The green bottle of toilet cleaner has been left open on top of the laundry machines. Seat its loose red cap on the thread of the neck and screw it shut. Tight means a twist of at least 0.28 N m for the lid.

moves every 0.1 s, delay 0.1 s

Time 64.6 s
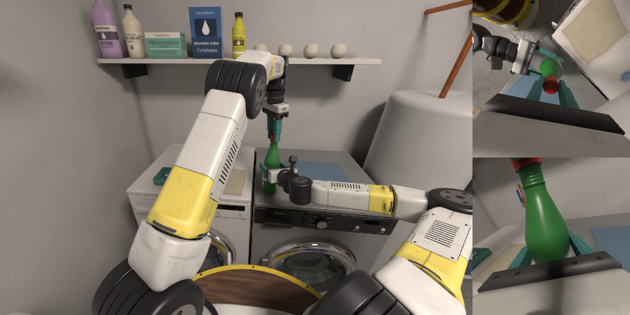C529 R537613439480520596598500521076e624583329 L538580432507600503460500592034e498516349

L500510499498500505500
L499506499499502503500
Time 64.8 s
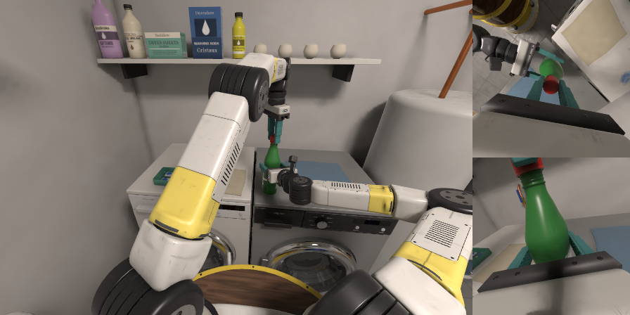C529 R537613439480520596598500521076e624583329 L538582432503600501460500592034e500519350

L498504499499515501500
L498502500500531500500
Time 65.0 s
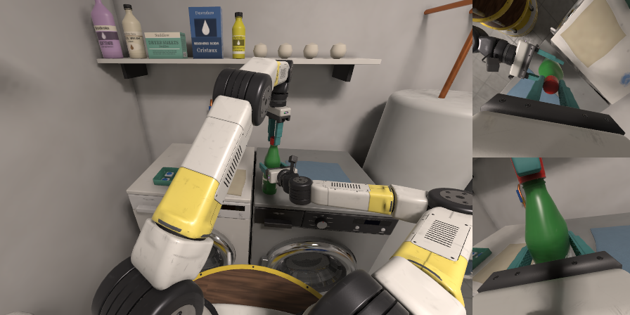C529 R537613439480520596598500520076e624583329 L538583432500600500461500592034e501521351

L498502500500543500500
L499502500500550500500
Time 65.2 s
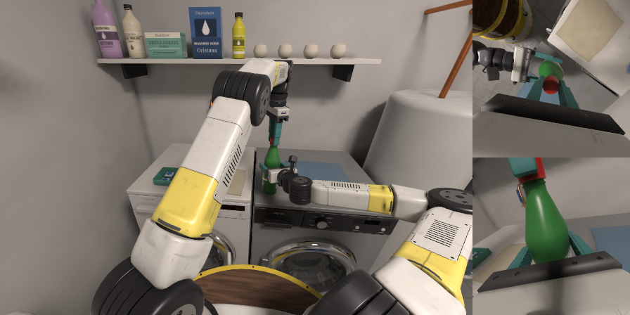C529 R537613439480520596598500520076e624583329 L538583432500600500482500598034e500521352

L499502500500553500500
L499502499500554500500
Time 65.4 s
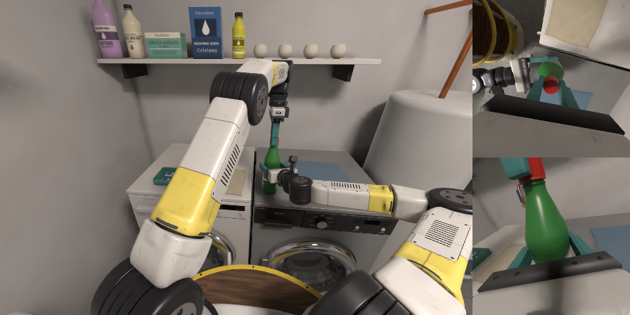C529 R537613439480520596598500521076e624583329 L538583432500600500520500598034e499521353

L499502499500555500500
L499502499500555500500
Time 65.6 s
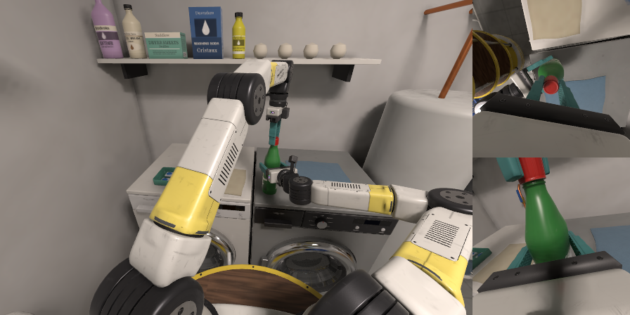C529 R537613439480520596598500521076e624583329 L538583433500600500557500582034e498522354

L500502499500554500500
L500502499500554500500
